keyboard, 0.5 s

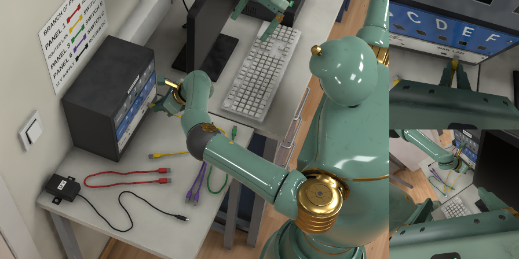R 172 1219 1260, -55 67 -50, -67 0 74, 110. L -104 1460 1151, -62 75 24, 38 2 92, 13. Base. Camera 1526, 1 81 59, 100 -1 0

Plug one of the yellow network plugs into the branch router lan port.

L> a17 r1 w8 x13
